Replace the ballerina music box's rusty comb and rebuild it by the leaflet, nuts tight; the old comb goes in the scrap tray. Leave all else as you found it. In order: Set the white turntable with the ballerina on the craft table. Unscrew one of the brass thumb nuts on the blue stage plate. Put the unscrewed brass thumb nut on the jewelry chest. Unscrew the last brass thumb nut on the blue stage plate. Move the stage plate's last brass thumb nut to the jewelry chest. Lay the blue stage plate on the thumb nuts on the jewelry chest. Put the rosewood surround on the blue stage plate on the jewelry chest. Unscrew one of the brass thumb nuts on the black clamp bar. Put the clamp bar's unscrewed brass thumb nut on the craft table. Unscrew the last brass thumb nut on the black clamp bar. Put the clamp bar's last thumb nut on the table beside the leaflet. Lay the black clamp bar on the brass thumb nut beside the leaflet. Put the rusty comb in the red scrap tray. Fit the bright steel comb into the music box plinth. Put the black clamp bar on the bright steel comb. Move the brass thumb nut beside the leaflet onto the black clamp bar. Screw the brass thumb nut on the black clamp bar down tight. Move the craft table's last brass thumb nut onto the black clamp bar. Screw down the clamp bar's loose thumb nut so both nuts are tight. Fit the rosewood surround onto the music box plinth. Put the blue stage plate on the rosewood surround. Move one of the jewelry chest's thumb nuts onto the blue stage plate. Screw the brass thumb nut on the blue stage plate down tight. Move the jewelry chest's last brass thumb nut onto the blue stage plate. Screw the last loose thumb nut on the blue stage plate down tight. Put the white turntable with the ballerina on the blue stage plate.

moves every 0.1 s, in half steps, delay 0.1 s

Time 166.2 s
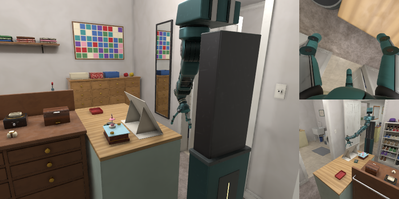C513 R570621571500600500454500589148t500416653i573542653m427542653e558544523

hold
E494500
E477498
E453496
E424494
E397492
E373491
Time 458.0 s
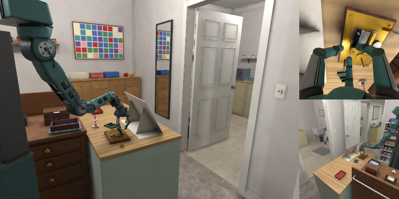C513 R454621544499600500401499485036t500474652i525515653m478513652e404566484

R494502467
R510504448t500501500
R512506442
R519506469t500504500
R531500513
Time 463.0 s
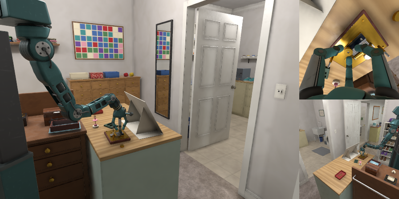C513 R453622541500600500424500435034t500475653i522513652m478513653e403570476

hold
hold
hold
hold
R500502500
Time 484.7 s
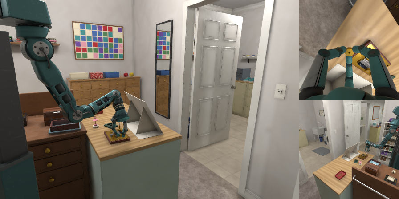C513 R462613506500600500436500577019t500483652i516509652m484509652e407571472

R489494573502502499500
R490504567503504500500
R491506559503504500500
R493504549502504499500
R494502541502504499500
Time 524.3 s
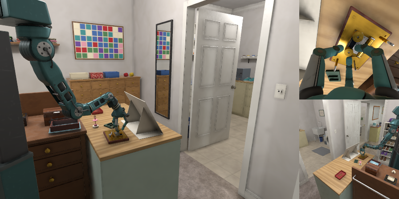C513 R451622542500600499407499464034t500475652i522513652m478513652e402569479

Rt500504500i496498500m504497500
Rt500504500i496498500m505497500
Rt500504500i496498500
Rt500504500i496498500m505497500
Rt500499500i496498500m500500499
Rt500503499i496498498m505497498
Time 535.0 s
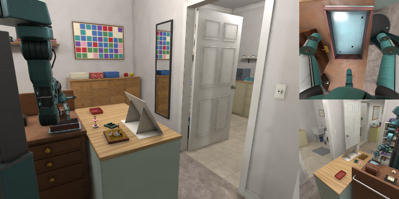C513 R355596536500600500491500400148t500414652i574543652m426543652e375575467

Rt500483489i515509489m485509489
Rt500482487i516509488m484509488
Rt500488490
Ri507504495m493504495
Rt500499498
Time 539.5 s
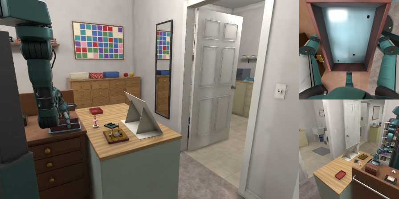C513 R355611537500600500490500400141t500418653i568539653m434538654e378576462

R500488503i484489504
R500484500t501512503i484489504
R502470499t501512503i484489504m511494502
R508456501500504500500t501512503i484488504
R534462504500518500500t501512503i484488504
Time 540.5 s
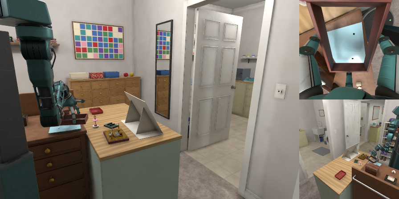C513 R372601538500600500462500407140t500419653i568539653m435538654e380575465

R586500505500544497500t501512503i484487504m511495503
R587500506500546497500t501512503i484487504m511495503
R587500506500544500500t501512503i484487504m511495502
R586498505500544500500t501512503i484487504m511495502
R588498504500544497500t501512503i484487504m511495502
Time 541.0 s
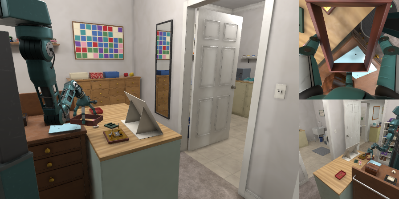C513 R395602539499600500428499431140t500419653i568539653m434538654e384575469

R586500505500544497500t501512503i484487504m511495502
R587498506500544497500t502512503i484487504m510495502
R587498506499544498500t502512503i484486504m510495502
R586498505500544500500t502512503i484486504m510496502
R583498505502542499500t502512503i484486504m510496502
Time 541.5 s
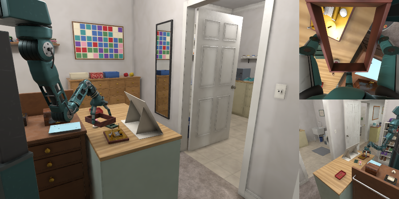C513 R419601541500600500406500466140t500419653i568539653m434538654e390572477

R576498505500538497500t502512503i484486504m510496502
R568498504499536498500t502512503i484486504m510496502
R559502503499532498500t502512503i484486504m510496502
R551508503500526497500t502512503i484486504m509496502
R532522502502516499500t502512503i484486504m509496502
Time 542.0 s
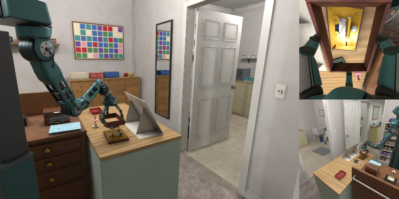C513 R439602542500600500400500502140t500419653i568539653m434538654e399567485

R514530501500508500500t502512503i484486504m509496502
R504530499t502512503i484486504m509497502
R500522500t502512503i484486504m509497502
R499512498t502512503i484485504m509497502
R498504501t502512503i484485504m509497502
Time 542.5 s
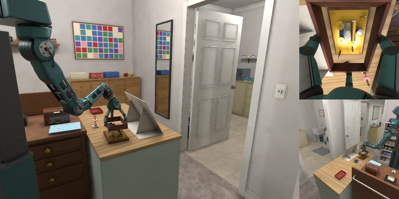C513 R444608542500600500400500510141t500419653i568539653m434538654e400567485

Rt502512503i484485504m508497502
Rt502512503i484485504m508497502
Rt502512503i484485504m508497502
Rt502512503i484485504m508497502
Rt502512503i484485504m508497502
Rt502512503i484485504m508498502
Rt502512503i484485504m508498502
Rt502512503i484485504m508498502
R500502500t502512503i485485504m508498502
R500518500t502512503i485485504m508498502
R500536500t502512503i485484504m508498502
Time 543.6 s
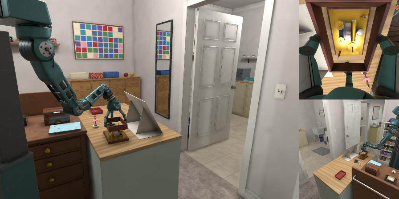C513 R444609542500600500400500510141t500419653i568539653m434538654e400567485

R498542501500498500500t502512503i485484504m508498502
R498538501t502512503i485484504m508498502
R498530501t502512503i485484504m508498501
R498524501t502512503i485484504m508498501
R500518500t502512503i485484504m508498501
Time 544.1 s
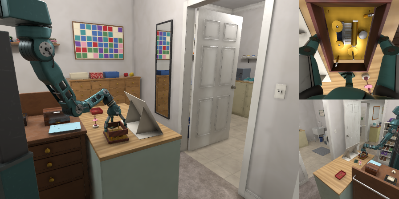C513 R443619543500600500400500509141t500419653i568539653m434538654e400568484

R500514500t502512503i485484504m508499502
R500510500t502512503i485484504m508499502
R500508500t502512503i485484504m508499502
R498506501t502512503i485484504m508499502
R497504503t502512503i485484504m508499502
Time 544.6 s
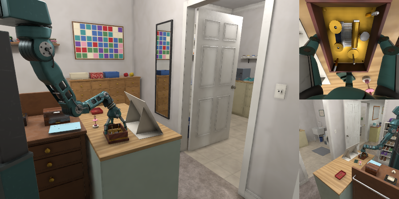C513 R443623543500600500400500509141t500419653i568539653m434538654e400568484

R496502501t502512503i485484504m508499502
R496500498t502512503i485484504m508499502
R499500496t502512503i485484504m508499501
R501500494t502512503i485484503m508499501
R502500493t502512503i485484503m508499501
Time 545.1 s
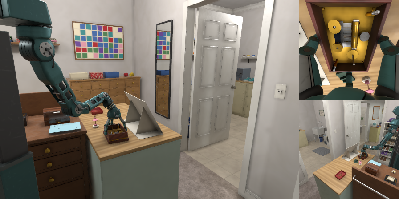C513 R443623543500600500400500509141t500419653i568539653m434538654e399568484

R505500496t502512503i485484504m508499502
R507500499t502512503i485484504m508499502
R507498502t502512503i485484504m508499502
R503498503t502512503i485484504m508499502
R501498504t502512503i485484504m508499502
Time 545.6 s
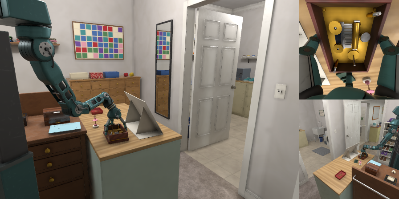C513 R444624543500600500400500509141t500419653i568539653m434538653e400568484

R498498504t502512503i485484504m508499502
R495500504t502512503i484484504m508499502
R497502500t502512503i485484504m508499502
R500502497t502512503i485484504m508499501
R500502497t502512503i485484504m508499501
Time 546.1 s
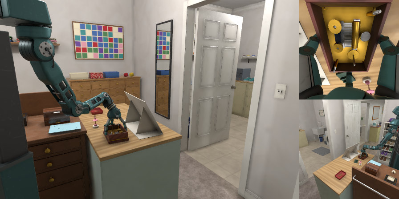C513 R443624543500600500400500509141t500419653i568539653m434538654e400568484

R500502497t502512503i485484504m508500501
Rt502512503i485484504m508500502
Rt502512503i485484504m508500502
R500500500t502512503i485484504m508500502
Rt502512503i485484504m508500502
Rt502512503i485484504m508500502
Rt502512503i485484504m508500501
Rt501509502i488489503m506500501
Rt501503501i496496502m502500501
Rt500499500i501500500m499500500
Rt500499500i501501500m499501500
Rt500498500i501501500m498501500
Rt500498500i502501500m497501500
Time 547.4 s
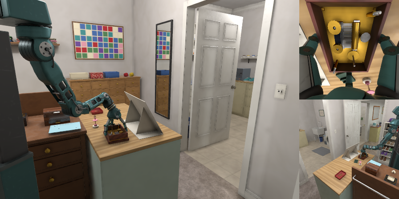C513 R443624543500600500400500509145t500417652i570541652m433539654e400568484

Rt500495499i505503499m494503499
Rt500490494i510506495m489506494
Rt500486491i513507492m486508491
Rt500488491i512507491m486508490
hold
hold
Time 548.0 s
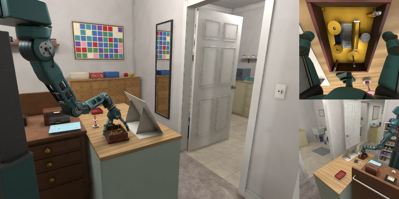C513 R443624543500600500400500509148t500402644i583548646m418547646e399568484

hold
hold
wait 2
R500498500
R500486500
R500470500
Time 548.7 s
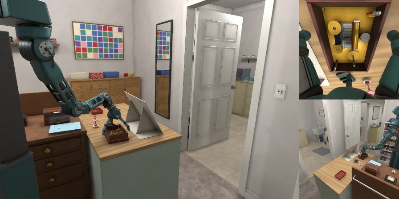C513 R443624543500600500400500509148t500399642i587550642m413550642e399568484

R500456500
R500448500
R500452500
R500460500
R500470500
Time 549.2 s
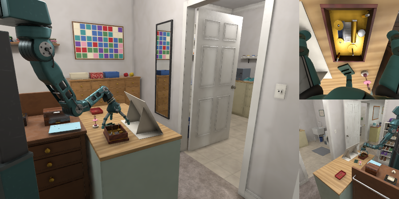C513 R443612543500600500400500509148t500399642i587550642m413550642e400567484

R500478500
R500488500
hold
hold
hold
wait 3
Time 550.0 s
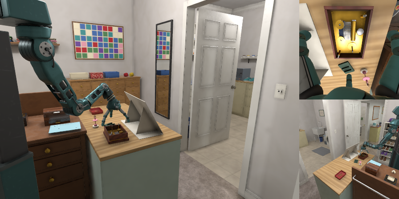C513 R443608543500600500400500509148t500399642i587550642m413550642e400567485

R487484500500492500500
R468470498500484500500
R438478493500468500500
R411494492500456500500
R398502492500448500500
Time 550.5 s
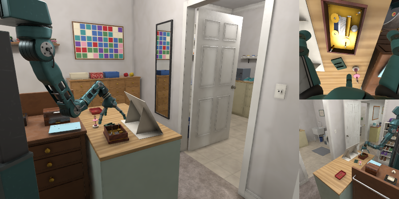C513 R434604542500600500400500491148t500399642i587550642m413550642e397569483

R396504492500446500500
R397504491500446500500
R397504491500446503500
R397504491500446503500
R396502492500448503500
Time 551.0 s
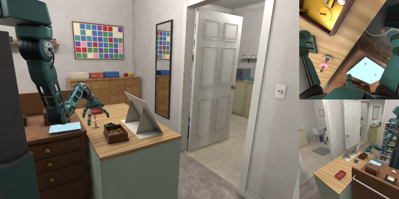C513 R406605540501600500417501444148t500399642i587550642m413550642e386574471

R396502492498448501500
R396504492500446500500
R398504492501446502500
R401504492500450503500
R410502493500454503500
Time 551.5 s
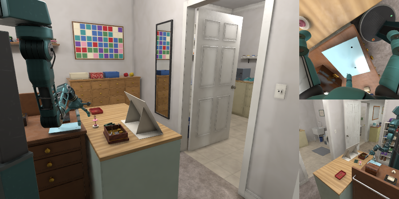C513 R378606537501600501454501411148t500399642i587550642m413550642e381576463

R420502493500458503500
R434502494500466503500
R445502496498472501500
R456502497500478500500
R468502498501484502500
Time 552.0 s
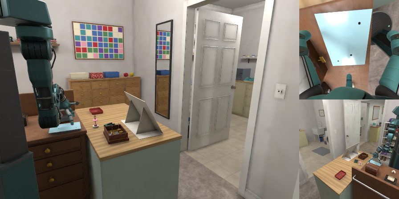C513 R359606536501600500486500401148t500399642i587550642m413550642e378576462

R484500500500492503500
hold
R500500500500500500500
hold
hold
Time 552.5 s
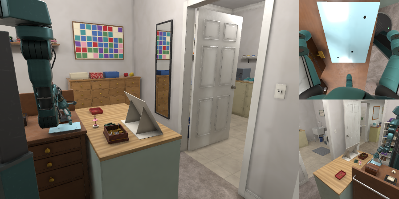C513 R356606536500600500492500400148t500399642i587550642m413550642e378576462

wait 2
R500512500
R501524502
R501534502
R501538502
R500536500
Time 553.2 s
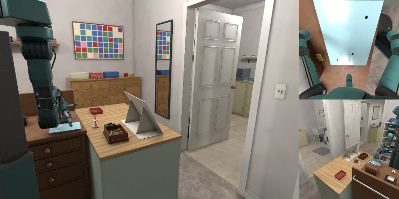C513 R356611536500600500492500400148t500399642i587550642m413550642e378576461

R500530500
R500524500
R500518500
hold
R498502501
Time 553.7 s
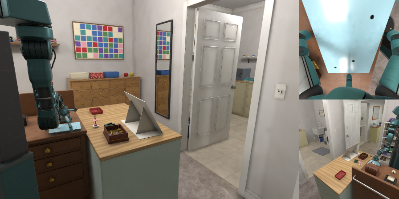C513 R356619536500600500492500400148t500399642i587550642m413550642e379576459

hold
R500500500
Rt500504503i497498503m503498503
Rt500506504i495497504m505497504
Ri494497504m505497504
Rt500504503i494497504m506497504
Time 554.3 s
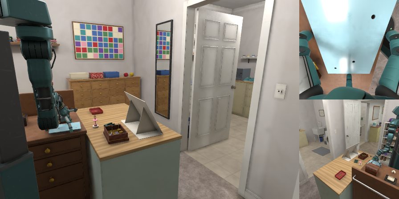C513 R356619536500600500492500400148t500402644i585549644m415549644e379576459

Rt500503502i495497503m505497503
Rt500503502i496498503m505497503
Rt500503502i497498503m504498503
Rt500503502i501501499m499501499
Rt500501500i497498501m502499501
Rt500504501i492495503m507496503
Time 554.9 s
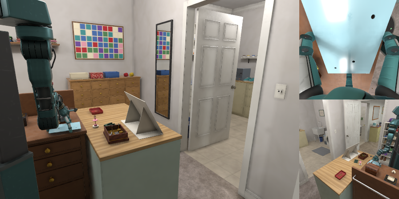C513 R356619536500600500491500400148t500407648i580546648m421546648e379576459

Rt500507502i487493505m513493505
hold
Rt500507503m510494504
Rm508495504
Ri490494504
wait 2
R501496502
R501492502
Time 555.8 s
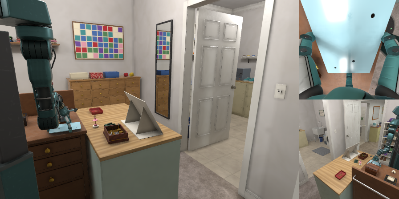C513 R356619536500600500491500400148t500408647i577545649m423544649e379576459

R500488500
R500484500500502500500
R503468500
R510456500500506500500t500508503i491494504m506495503
R538466503500520500500i491494504m506495502
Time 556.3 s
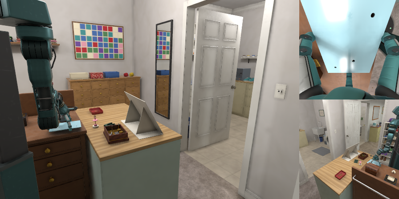C513 R356615536500600500491500400148t500408647i577544649m424544650e379576460

R568484504500534500500i491493504m506495502
R586496505498542501500i491493505m506495503
R590500507500546500500i491493504m506495503
R592502505499546498500i491493504m506495503
R590502507499546498500i491493504m506495503
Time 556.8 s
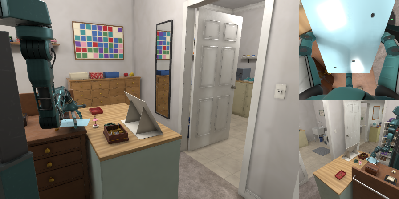C513 R373610537499600500461500408148t500408648i577545649m424544650e381576461

R590502507500546497500i492493504m506495503
R590502507500546497500i492493504m506495503
R590502507499546498500i492492504m506495503
R590500507499546498500i491492504m506495503
R590502507500546497500i491492504m505495503
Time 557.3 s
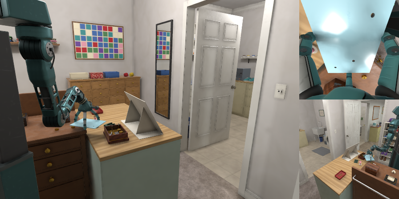C513 R398611539499600500426499433148t500408648i577545649m424544650e384575465

R590502507500546497500i492492504m505495502
R589502505499546498500i492492504m506495502
R586500505500544500500i492492504m505494502
R581500504500542497500t500508503i492492504m505495503
R573502505500538497500i492492504m505495503
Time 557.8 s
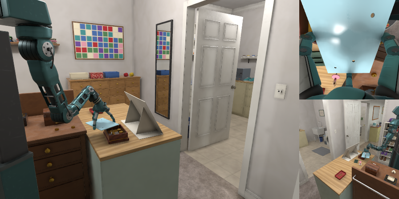C513 R422612541499600500404499470148t500408648i577545649m424544649e391573474

R565500504500532497500i492492504m505495503
R557500503499528498500i492492504m505494503
R547500504500524500500t500509503i492492504m505495502
R538500503500520500500i492492504m505495502
R530500502500516497500i492491504m505495502
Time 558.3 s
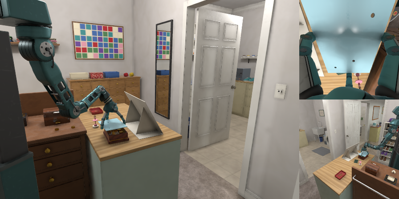C513 R439612542499600500400499500148t500408648i577545649m424544650e398569482

R521498501500510497500i492491504m505495502
R511498501i492491504m505495503
R503500500500502500500i492491504m504495503
Ri492491504m504495503
Ri492491504m505495502
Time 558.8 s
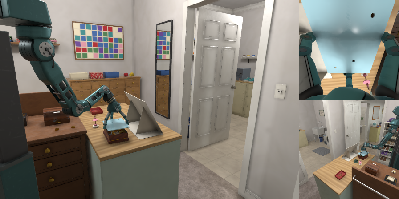C513 R444612542500600500400500508148t500408647i577545649m424544649e400567484

Ri492491504m505495502
Ri492491504m504495502
Ri492491504m504495502
Ri492491504m504495503
Ri492491504m504495503
Ri493491504m504495503
R500500500i493491504m504495502
R498510501i493491504m504495502
R497522503t501509504i492491504m504495502
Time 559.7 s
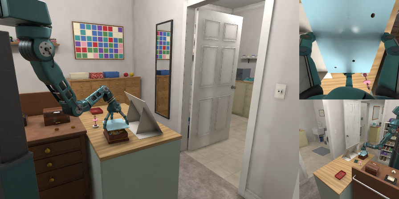C513 R444612542500600500400500509148t500409647i577545649m423544650e400567484

R496522501i492491504m504495502
R497516500i492491504m503495502
R500510500i492491504m503495502
R500508500i492491504m503495502
R500506503i492491504m503495502
